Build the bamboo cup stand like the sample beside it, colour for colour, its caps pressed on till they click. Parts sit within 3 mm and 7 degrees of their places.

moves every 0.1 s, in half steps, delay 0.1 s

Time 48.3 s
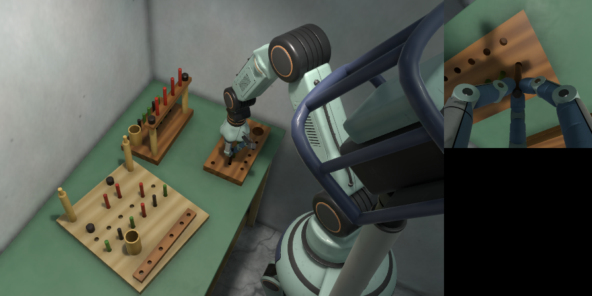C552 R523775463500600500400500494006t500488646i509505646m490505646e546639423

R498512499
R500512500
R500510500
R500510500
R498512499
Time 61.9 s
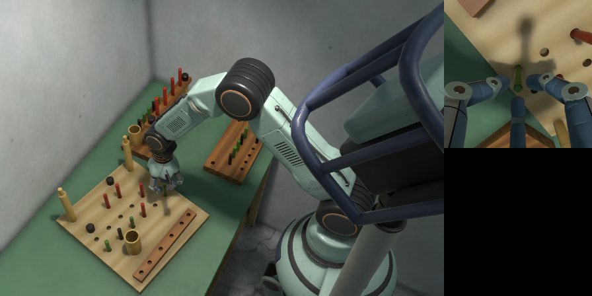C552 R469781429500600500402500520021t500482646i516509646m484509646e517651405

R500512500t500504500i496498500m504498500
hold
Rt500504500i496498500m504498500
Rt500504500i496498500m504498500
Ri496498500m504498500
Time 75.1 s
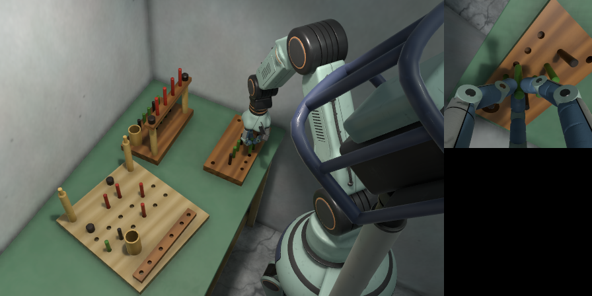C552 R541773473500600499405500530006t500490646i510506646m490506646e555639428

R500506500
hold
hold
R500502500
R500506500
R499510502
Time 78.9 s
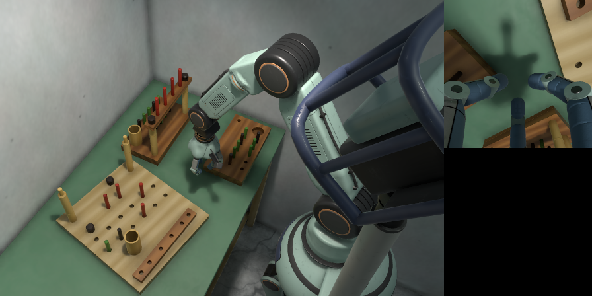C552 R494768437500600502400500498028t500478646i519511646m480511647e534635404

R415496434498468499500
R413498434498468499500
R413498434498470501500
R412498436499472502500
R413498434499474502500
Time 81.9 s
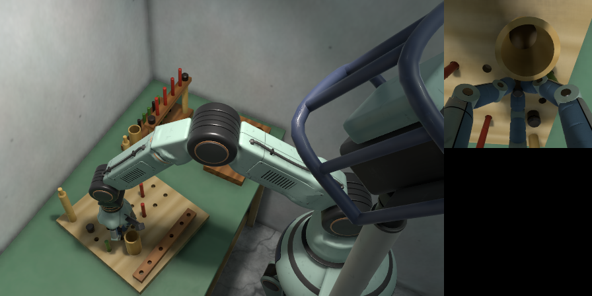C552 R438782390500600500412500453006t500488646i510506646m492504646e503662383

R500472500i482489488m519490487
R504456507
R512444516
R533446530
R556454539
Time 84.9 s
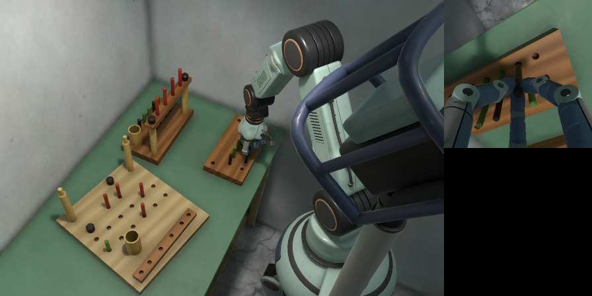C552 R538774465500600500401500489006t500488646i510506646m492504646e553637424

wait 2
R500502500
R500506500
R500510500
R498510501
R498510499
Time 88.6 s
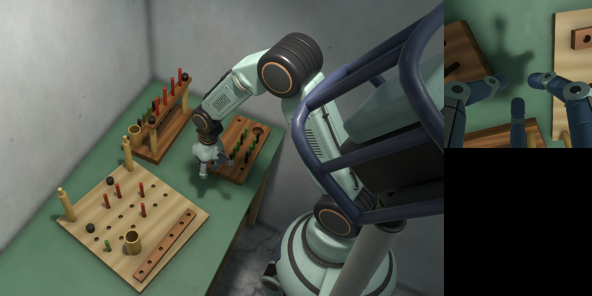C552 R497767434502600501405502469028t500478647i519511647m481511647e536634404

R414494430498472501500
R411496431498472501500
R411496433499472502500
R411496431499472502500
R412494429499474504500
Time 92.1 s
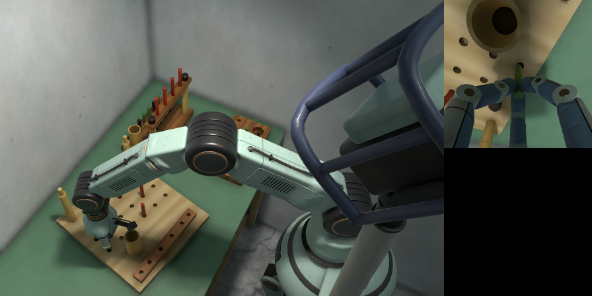C552 R432775381500600500432500427006t500489646i510505646m491506647e501663378

R554452559500502500500
R573466566500506500500
R586480564501510498500
R592490555501514498500
R595494554501518498500
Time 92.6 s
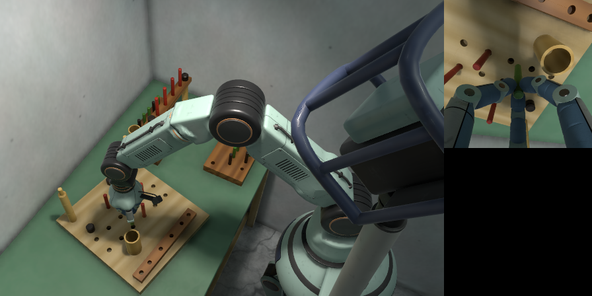C552 R452766398499600500427499432006t500489646i510505646m491506647e516645386

R596496556501522498500
R593498560501526498500
R590500563500528500500
R587500566500530500500
R587500566501530498500
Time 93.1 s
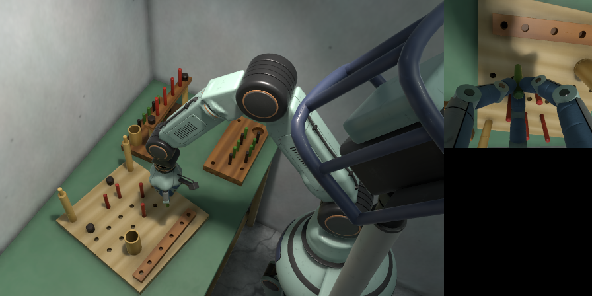C552 R477765415499600500413499451006t500489646i510505646m491506647e529635394

R587500566501530498500
R587500566501530498500
R587500566501528498500
R585498566501526498500
R587500566501524498500
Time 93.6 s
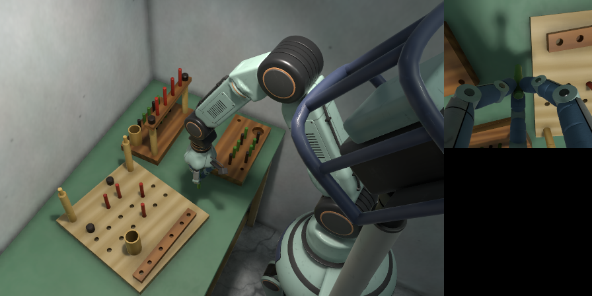C552 R499765431499600500403499474006t500489646i510505646m491506647e538632401

R587502566501520498500
R587502566501516498500
R587506566501512498500
R584512563502508499500
R575522559
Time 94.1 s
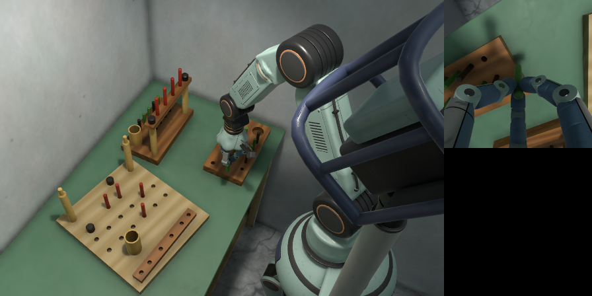C552 R522766449500600500401499490006t500489646i510505646m491506647e548630410

R563532549
R537536529500500500500
R515532513i479490487
R503518503
hold
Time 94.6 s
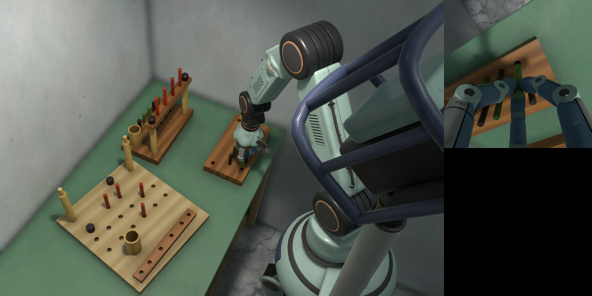C552 R534774458499600500400499491006t500489646i510505646m491506647e551635420

hold
R501500498
R500504500
R500510500
R500512500
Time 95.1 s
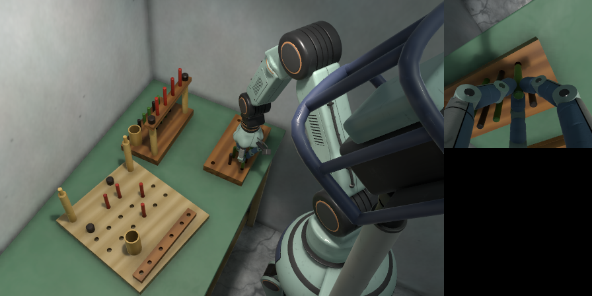C552 R534775458499600500400499491006t500489646i510505646m491506647e550636421

R500512500
R500512500
R500512500
R500510500
R500510500
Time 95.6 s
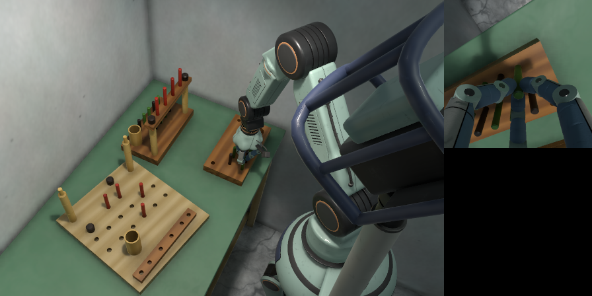C552 R534778458499600500400499491006t500489646i510505646m491506647e549638423

R501512498502500501500
R501512498
R501512498
R500510500
R500506500
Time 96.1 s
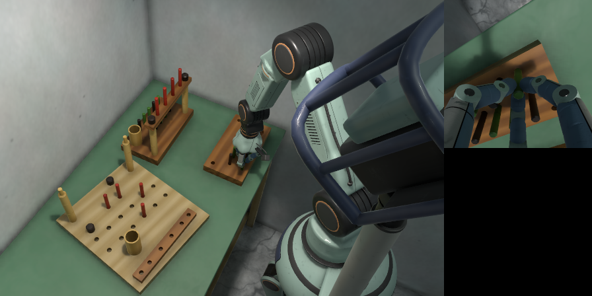C552 R534782457499600501400499491006t500489646i510505646m491506647e548640425

hold
hold
Rt500508496i488494493m512493493
R500498500t500501500i499499500m501499500
Rt500498500i502501500m498501500
R500498500t500496500i503502500m497502500
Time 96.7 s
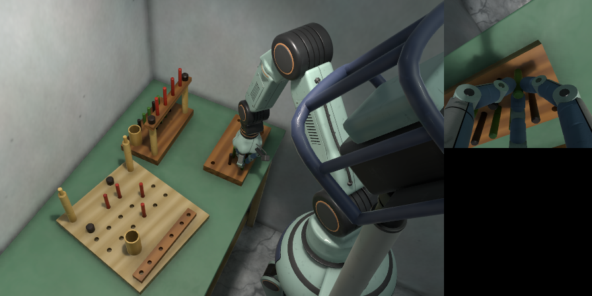C552 R534782457499600501400499491008t500488647i511506647m490506647e548640425

R500486500t500491499i508505499m492505499
R498470499t500479499i519512499m479512498
R485454485t500477500i520512500m479512499
R468450468m484509500
R444458449m493504501
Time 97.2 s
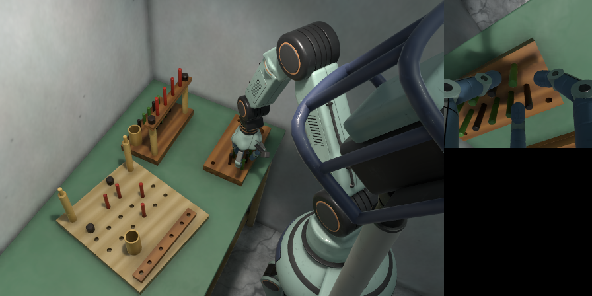C552 R531773454499600501400499491055t500464646i530517646m469518646e550634417

R427470434
R419480427500502500500
R417486427
R417490427
R417492425498502501500
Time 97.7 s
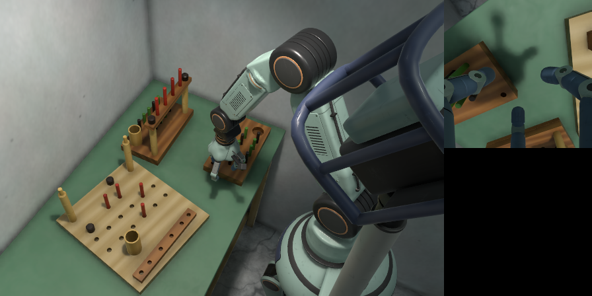C552 R511767437500600502400500492060t500462646i533519646m467519647e544630406

R417492425498504501500
R415494426498504499500
R415494424498504499500
R415494424
R417494427498504501500
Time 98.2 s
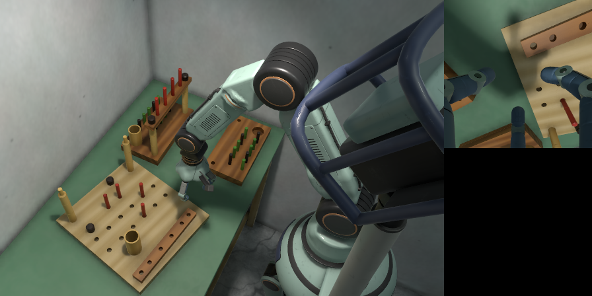C552 R487765414500600501400501495060t500462646i533519646m467519647e533632394

R415494424
R415494424
R417494427499502502500
R417498427
R417502427
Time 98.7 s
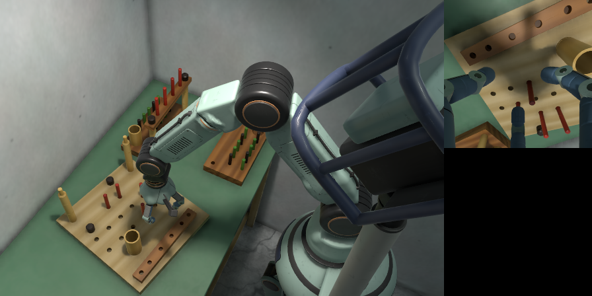C552 R464763394500600501400500498060t500462646i533519646m467519647e522638384

R423512433
R435522442
R458530463
R482528482
R495518495
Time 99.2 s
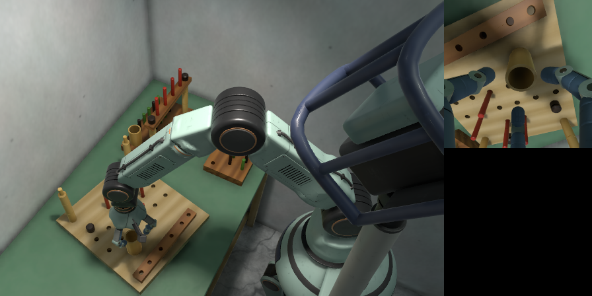C552 R450769381500600501400500498060t500462646i533519646m467519647e513646379

hold
hold
hold
R500516500498502499500t500504500i496498500m505497500
R500530500
R499532502i496498500
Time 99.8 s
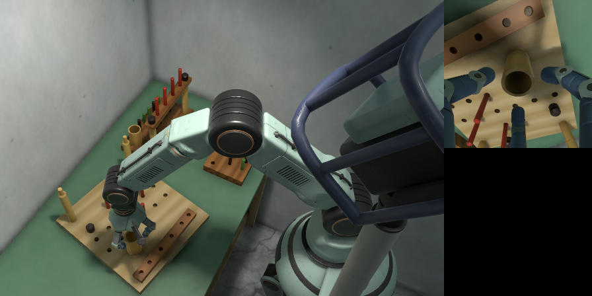C552 R450772381500600500400500499057t500463646i532518646m469518647e511649379

R500522500t500504501i496498500m505497500
R500512500t500504501i496498500m505497500
Rt500504500i496498500
Rt500506500i496498500m505497500
Rt500506500i496498500m505497500
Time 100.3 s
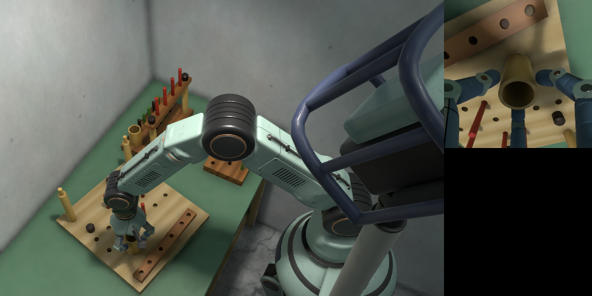C552 R449776381500600500400500499044t500469647i526515646m476514647e509651379

Ri496497500m502499500
Rt500502499i497498499m504497498
Rt500505497i492495497m508495496
Rt500507497i490494496m511493495
Rt500508497
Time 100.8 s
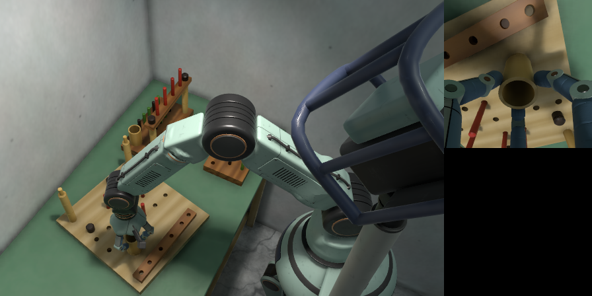C552 R449776381500600500400500498040t500471647i525514647m477513647e509651379

R500498500
R501486502
R508470508
R525460530
R545456552
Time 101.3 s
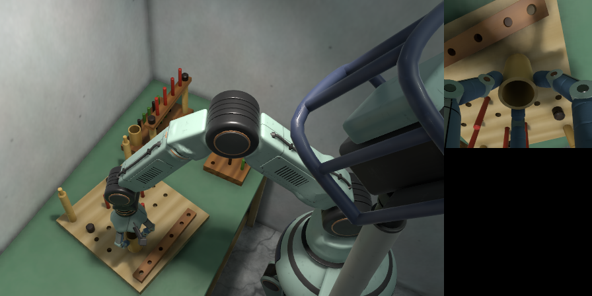C552 R452771384500600500400500498039t500472646i524514646m478513646e513647380

R560462573
R566472581
R571478587
R571480587501502498500
R571484587
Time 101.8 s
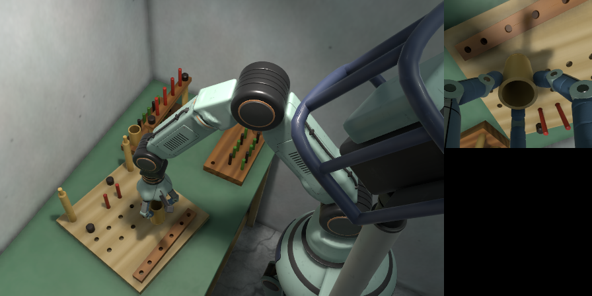C552 R470763405499600499400499499039t500472646i524514646m478513646e526636390

R571486587501502498500
R571484587502504499500
R571484587502504499500
R571486587501504498500
R571486587500504500500
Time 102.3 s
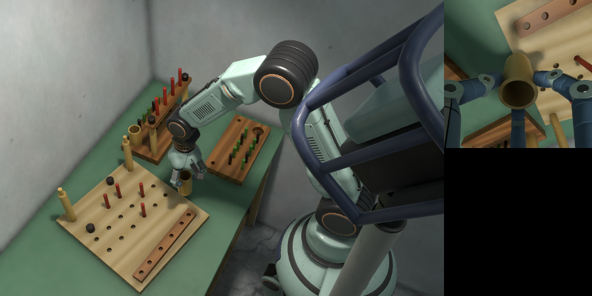C552 R489759429500600500400500502039t500472646i524514646m478513646e537631399

R569486586500504500500
R571484587502504499500
R571486587502504499500
R571486587501504498500
R571486587501504498500
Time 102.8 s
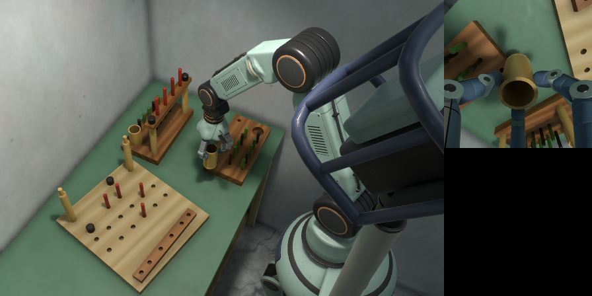C552 R509755453500600499400500506039t500472646i524514646m478513646e547630408

R569488586501504498500
R571490587501504498500
R571492589
R571494587502502499500
R571498587502504499500
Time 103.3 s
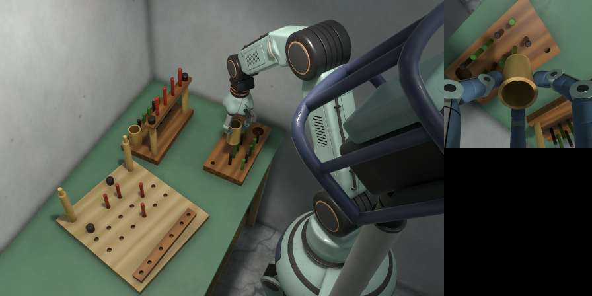C552 R526753474500600499400500508039t500472646i524514646m478513646e553631416

R573502587
R571510587500502500500
R565528579
R558546568
R543566546
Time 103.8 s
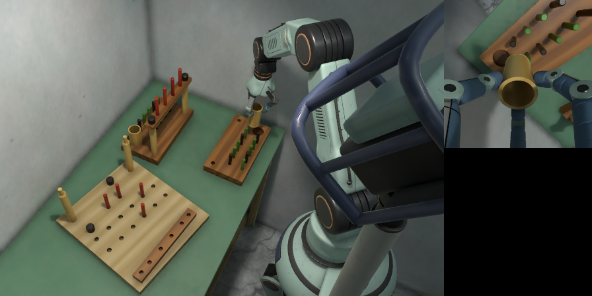C552 R545757496500600499401500510039t500472646i524514646m478513646e560638430

R530576525
R516566511
R505544504m509494496
R500520500
R500506500
